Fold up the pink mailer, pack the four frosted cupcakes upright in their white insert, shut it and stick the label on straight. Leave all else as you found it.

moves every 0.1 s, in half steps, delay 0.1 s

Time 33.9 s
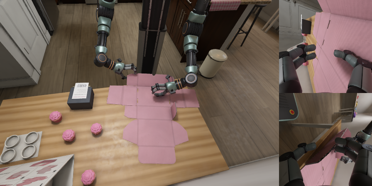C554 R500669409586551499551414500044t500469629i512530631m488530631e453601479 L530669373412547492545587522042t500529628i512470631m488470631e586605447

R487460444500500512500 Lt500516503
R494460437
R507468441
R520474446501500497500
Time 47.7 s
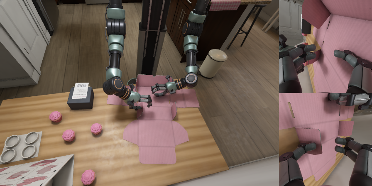C554 R518664345569572500572431499044t500469629i512530631m488530631e476595420 L530669372412547492545587522042t500529628i512470631m488470631e586605447

R537528498
R524528496501500502500
R517524496501500504500
R502506496500500507500t500500501
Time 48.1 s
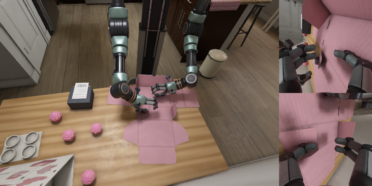C554 R526669345570571500571430499043t500470629i512530631m488530631e480592415 L530669372412547492545587523042t500529628i512470631m488470631e586605447

R487490494499500510500
R472480490500500514500
R461478487500500519500
R455486486501500523500t500499500
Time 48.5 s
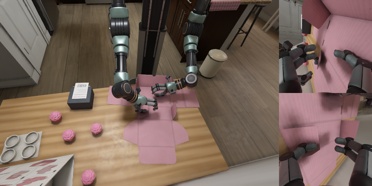C554 R523667343563578499578437499043t500470630i512530631m488530631e481593417 L530669372412547492544587523042t500529628i512470631m488470631e586605447

R453498490500500526500
R458500501500500522500
R467498515500500514500
R474498519499500510500
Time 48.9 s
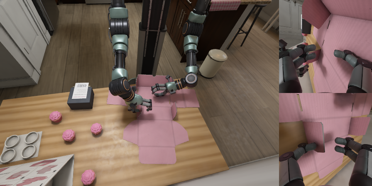C554 R513667342550587500587450499043t500469630i512530631m488530631e480595420 L530669372412547492544587523042t500528628i512470631m488470631e586605447

R478498517501500509500
R489498509
R497500502
hold
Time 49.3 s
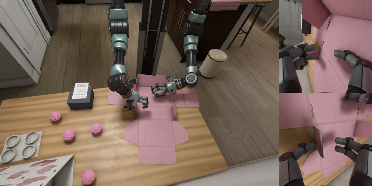C554 R509666346545589500589455499044t500469630i512530631m488530631e480597423 L530669372412547492544587522042t500529628i512470631m488470631e586605447

hold
R494502499t500505500i500496500m500496500
R490504499t500506500i500495500m500495500
R490506499i500495500m500495500 Lt500514503
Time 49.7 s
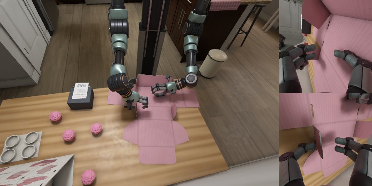C554 R508666345545589500589455499040t500471630i512528631m488528631e479597423 L530669372412547492544587523042t500529628i512470631m488470631e586605447

R492504498t500503500i500495500m500495500
R493502497t500502500i500495500m500495500
R494502499t500502500i500495500m500495500
R496504501t500503500i500495500m500495500
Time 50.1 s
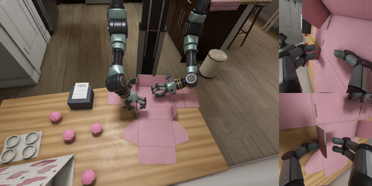C554 R507667345545589500589455499031t500475630i512523631m488523631e478597422 L530669372412547492544587523042t500529628i512470631m488470631e586605447

R496504501t500503500i500495500m500495500
R494504499t500504500i500495500m500495500
R494502499t500504500i500495500m500495500
R496502498t500504500i500495500m500495500
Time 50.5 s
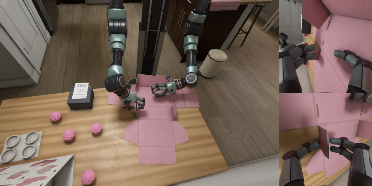C554 R505668345545589500589455499020t500479630i512517631m488517631e477596422 L530669372412547492544587523042t500529628i512470631m488470631e586605447

Rt500504500i500495500m500495500
R500500500t500504500i500495500m500495500
Rt500504500i500495500m500495500
R501494509t500505499i500495500m500495500
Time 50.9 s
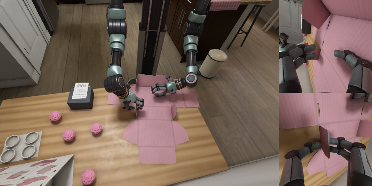C554 R505668345545589500589455499010t500484630i512511631m488511631e477597422 L530669372412547492544587523042t500529628i512470631m488470631e586605447

R499488517t500505499i500495500m500495500
R500486526t500505500i500495500m500495500
R501488531t500504500
R500492540t500502498i500498498m500498498
